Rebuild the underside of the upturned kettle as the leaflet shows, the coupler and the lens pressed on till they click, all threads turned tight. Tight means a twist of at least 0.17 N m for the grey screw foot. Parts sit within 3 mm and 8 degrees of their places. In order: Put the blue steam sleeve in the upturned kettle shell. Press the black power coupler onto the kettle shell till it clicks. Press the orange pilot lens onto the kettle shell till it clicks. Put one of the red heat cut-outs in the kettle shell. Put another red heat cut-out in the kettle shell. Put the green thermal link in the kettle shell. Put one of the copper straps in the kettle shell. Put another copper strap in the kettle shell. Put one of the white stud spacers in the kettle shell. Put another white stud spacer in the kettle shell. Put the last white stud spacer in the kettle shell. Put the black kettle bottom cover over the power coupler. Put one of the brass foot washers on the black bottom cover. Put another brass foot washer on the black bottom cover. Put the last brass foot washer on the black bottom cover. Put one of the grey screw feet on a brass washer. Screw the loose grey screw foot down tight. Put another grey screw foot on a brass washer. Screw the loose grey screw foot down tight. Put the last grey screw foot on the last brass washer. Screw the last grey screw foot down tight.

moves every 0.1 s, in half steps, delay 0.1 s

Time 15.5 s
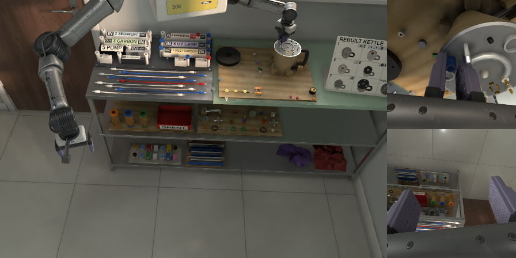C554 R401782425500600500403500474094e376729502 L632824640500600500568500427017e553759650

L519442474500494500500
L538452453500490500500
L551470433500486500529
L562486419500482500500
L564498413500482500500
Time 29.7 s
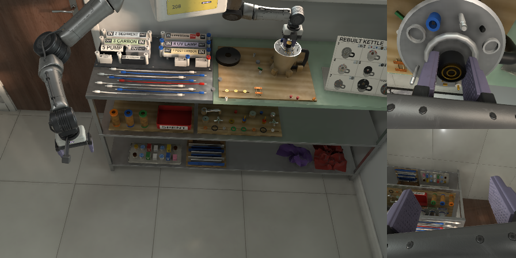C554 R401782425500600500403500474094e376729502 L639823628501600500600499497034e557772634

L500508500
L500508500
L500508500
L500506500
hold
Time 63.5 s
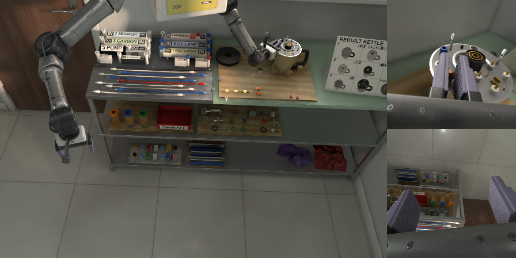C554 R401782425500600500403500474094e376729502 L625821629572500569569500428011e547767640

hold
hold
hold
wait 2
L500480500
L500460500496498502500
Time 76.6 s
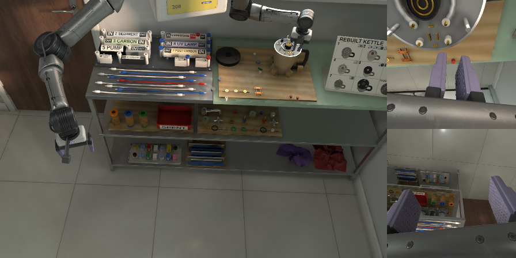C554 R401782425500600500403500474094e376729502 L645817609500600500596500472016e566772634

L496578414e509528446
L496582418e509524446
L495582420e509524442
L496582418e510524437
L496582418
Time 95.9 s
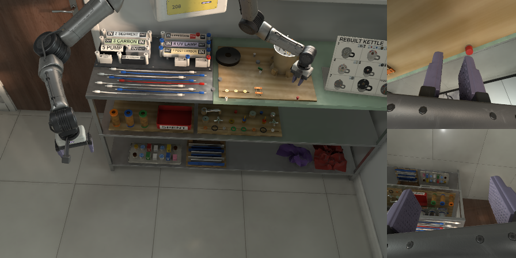C554 R401782425500600500403500474094e376729502 L649849579496600496578501437025e580778617

L518552454504500493500
L514536468503500495500
L505518484
L502506494
hold
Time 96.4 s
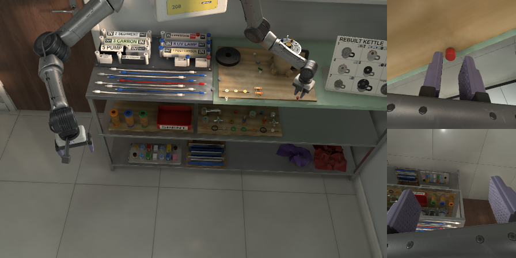C554 R401782425500600500403500474094e376729502 L653859569500600500578500437025e586780604

hold
L501508503
L499518504
L501524503
L500522500
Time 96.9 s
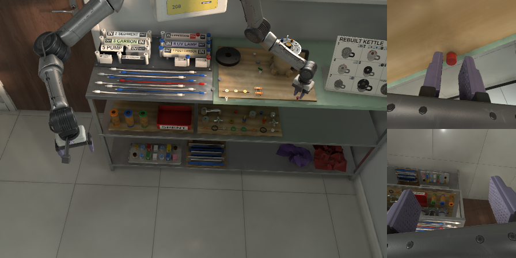C554 R401782425500600500403500474094e376729502 L653861570500600500578500437025e586780603

L500518500
L501516503
hold
hold
hold
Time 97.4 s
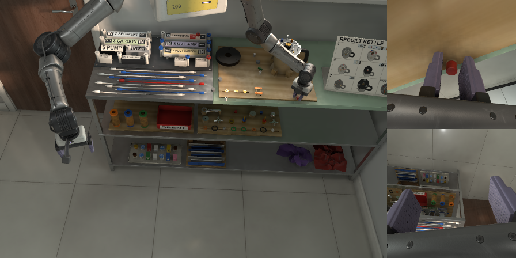C554 R401782425500600500403500474094e376729502 L653865570500600500578500437025e587780601

L500500500500500500485
hold
hold
hold
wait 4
L500480500
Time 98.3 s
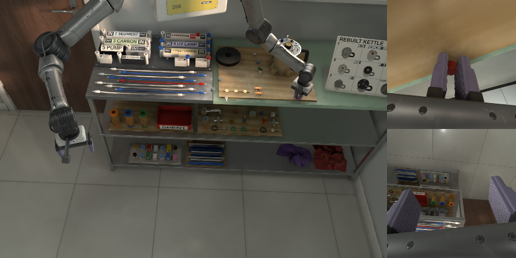C554 R401782425500600500403500474094e376729502 L653865570500600500578500437014e587780601

L500460500
L500440507
L499430516
L498424532502502501500
L499422549502504501500
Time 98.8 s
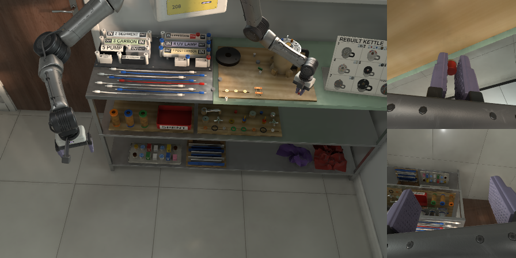C554 R401782425500600500403500474094e376729502 L653854572501600500578499437014e584780607

L499424568499504502500
L499424583499504502500
L497426589500506500500
L497426589500506500500
L497428589500506500500
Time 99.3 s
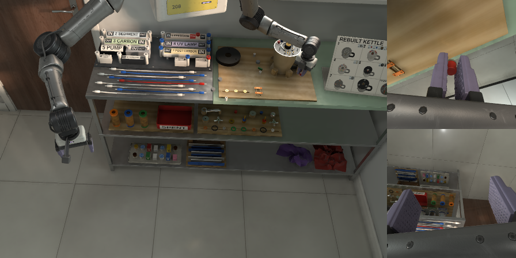C554 R401782425500600500403500474094e376729502 L652832591500600500575500434014e579773628

L499428590500506500500
L499428590502506501500e490456567
L499432590502506501500e491454566
L500440595500506500500
L497456600499506502500
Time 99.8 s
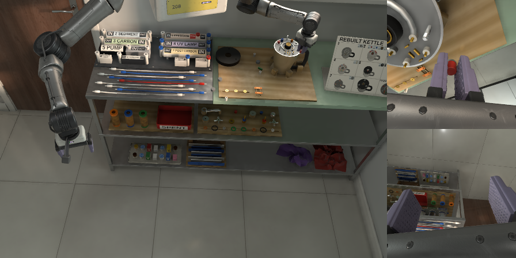C554 R401782425500600500403500474094e376729502 L652816612500600500572500430014e576765642

L496486598500506500500
L498516587500506500500
L499542557
L498554529
L498554506
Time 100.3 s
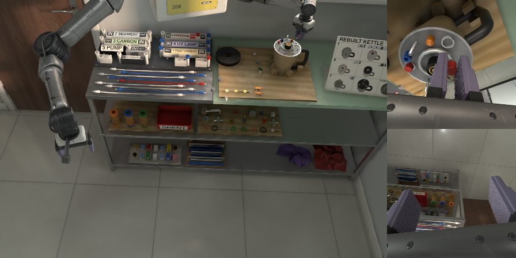C554 R401782425500600500403500474094e376729502 L652814634500600500568500427014e572757651

L499542502
L500524500
hold
hold
hold
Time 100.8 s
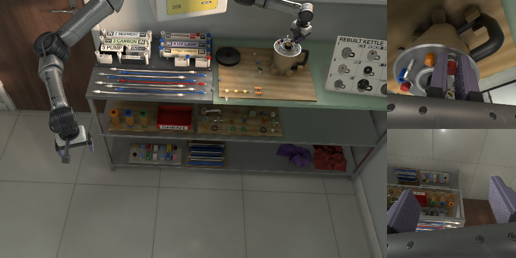C554 R401782425500600500403500474094e376729502 L651823635500600500568500427014e572760648

L500502500506500494500
L500504500512500489500
L500504500514500485500
L502504501511500486500
hold
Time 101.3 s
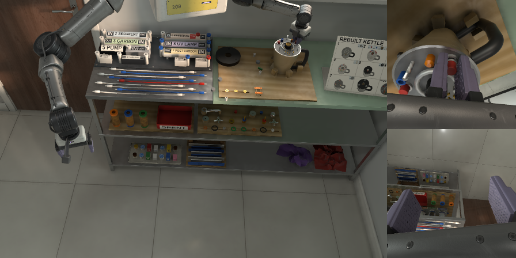C554 R401782425500600500403500474094e376729502 L651823635506600506568500427014e570761648

L498502499502500497500
L499500497
L497502498
L498504499498500503500
L500504500496500507500
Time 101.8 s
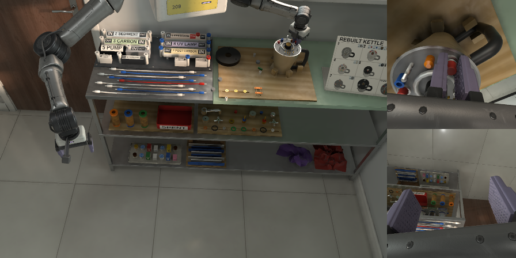C554 R401782425500600500403500474094e376729502 L651824635510599509568500427014e568761648

L502506501491500511500
L502506501488500511500
L502502501492500509500
L500500500
hold
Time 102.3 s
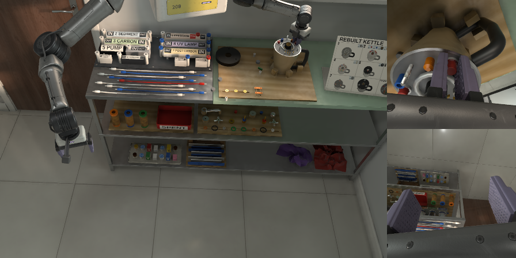C554 R401782425500600500403500474094e376729502 L651825635503600502568500427014e572761648

hold
L500500500500500500510
L500500500500500500504
hold
hold
hold
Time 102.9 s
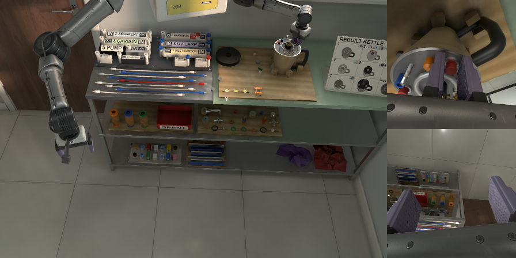C554 R401782425500600500403500474094e376729502 L651825635502600502568500427024e572761648

hold
hold
hold
L497480501500502500500
L491458499500506500500
L467448495500524500500
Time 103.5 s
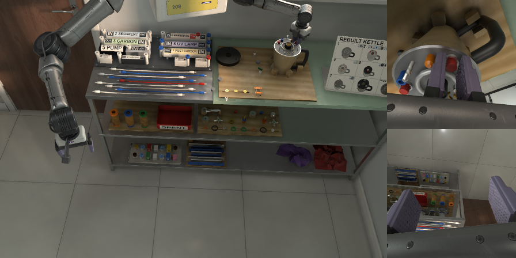C554 R401782425500600500403500474094e376729502 L651821635502600502567500426018e571759649

L437456490500546500500
L406476487499564502500
L391492484498576503500e408476521
L385502482498582503500e392496497
L384510480499582502500e389504480
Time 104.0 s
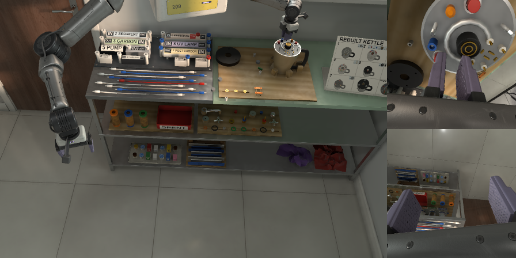C554 R401782425500600500403500474094e376729502 L631815633502600501524500403018e556753656

L395532482499580502500e409492486
L411556483501574503500e437484497
L433582485501562503500
L450600489501548503500
L463610488499540502500
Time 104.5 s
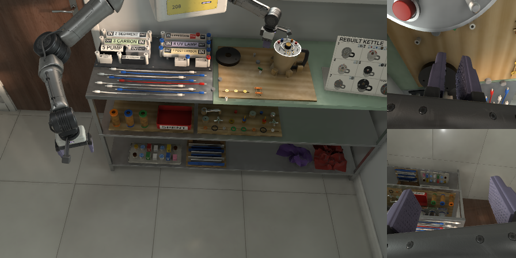C554 R401782425500600500403500474094e376729502 L608828628501600500461500408018e536751654

L472610489500536500500
L486606493500532500500
L499598494500524500500
L514574497500514500500
L520548499
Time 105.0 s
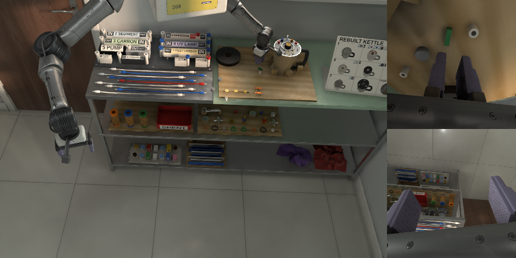C554 R401782425500600500403500474094e376729502 L603856626500600500437500422018e542758649

L518522502
hold
hold
hold
hold
L499510502500498500500
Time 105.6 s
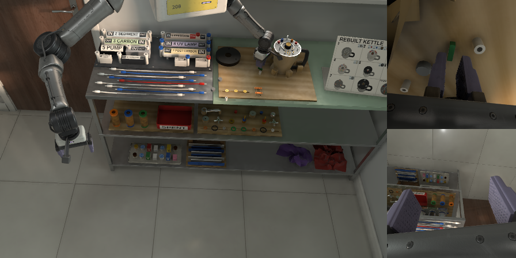C554 R401782425500600500403500474094e376729502 L606860626500600500437500423018e547761647

L499520502
L500524500500498500500
L500522500e504514483
L500520500
L498516499
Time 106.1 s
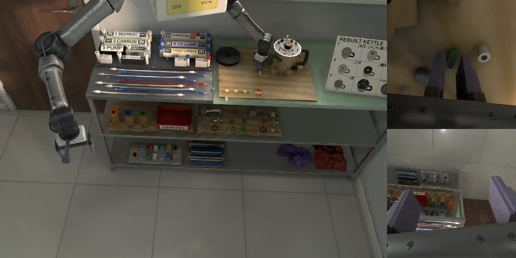C554 R401782425500600500403500474094e376729502 L606865627500600500438500422018e548764645

L502508501
hold
L500500500
L500500500500498500490
hold
L500500500500500500500
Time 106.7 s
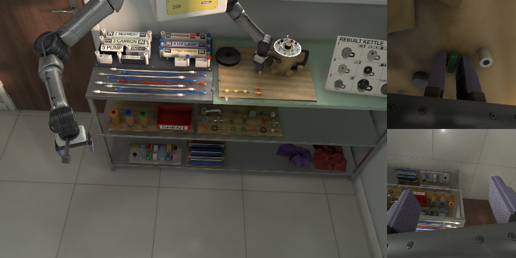C554 R401782425500600500403500474094e376729502 L606866627500600500438500421018e548765643

hold
hold
hold
L500500500500500500497
hold
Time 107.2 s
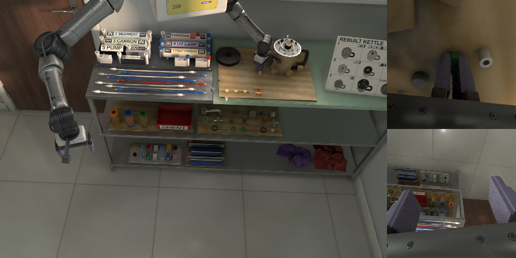C554 R401782425500600500403500474094e376729502 L606866627500600500438500422007e548765643

hold
L500480500
L497458501
L492438502
L486424500500496500500
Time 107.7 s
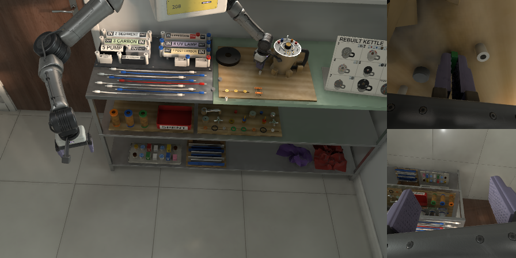C554 R401782425500600500403500474094e376729502 L606862627500600500438500422007e547763645

L486410493500482500500
L489402488500462500500
L506400480500440500500
L522402476500424500500e465514473
L535404475500416500500e481528464
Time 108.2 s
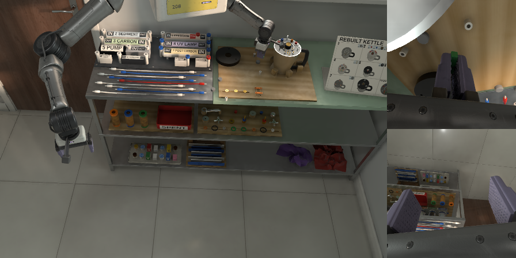C554 R401782425500600500403500474094e376729502 L604839625500600500459500409007e535756649

L537408476499414502500
L540422478499414502500
L546438480500414500500
L551458483500414500500
L556474487500414500500
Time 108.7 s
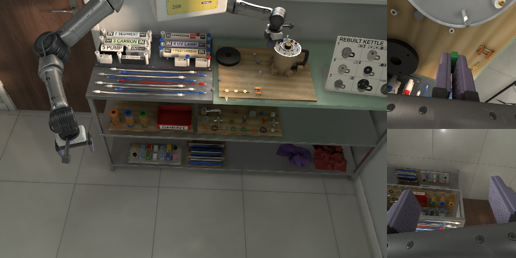C554 R401782425500600500403500474094e376729502 L613818619500600500532500405007e535764640

L560488489500414500500
L561496490500416500500
L563500491500416500500
L562506493500418500500
L555522493503426499500
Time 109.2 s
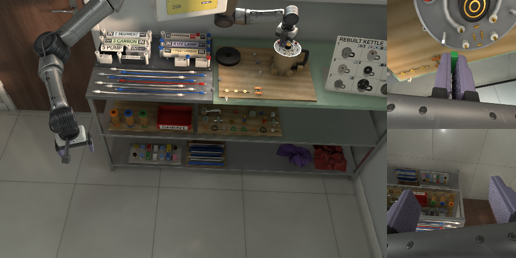C554 R401782425500600500403500474094e376729502 L629814616500600499589500454007e548777624

L544540495503440499500
L527546496500464500500
L510540499500484500500
L502524501
hold
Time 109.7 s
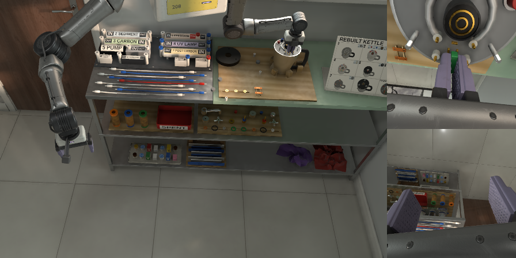C554 R401782425500600500403500474094e376729502 L638823615500600500600500497007e557782612

hold
hold
hold
L500504500
L500508500
L498510499
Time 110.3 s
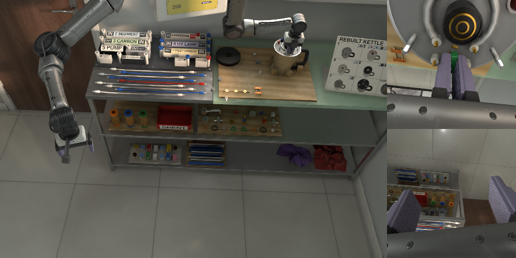C554 R401782425500600500403500474094e376729502 L638825615500600500600500497007e557782612

L498510499
hold
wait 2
L500500500500500500504
hold
hold
